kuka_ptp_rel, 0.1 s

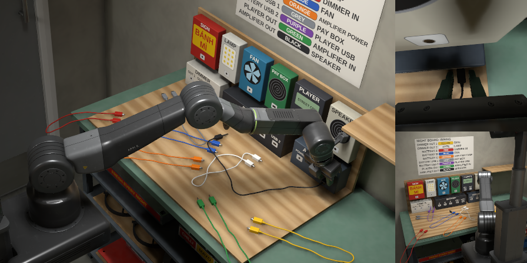R joints 24 76 23 11 59 -29, 815 -365 69, 41 0 -91, 1 -100 0, 28. Torso joints 484. Base. Camera -457 -1138 1357, 53 58 -63, 77 -63 7

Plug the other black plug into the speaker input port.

PTP_REL {A1 0.22, A2 -1.36, A3 2.14, A4 0.72, A5 -0.89, A6 -0.56}
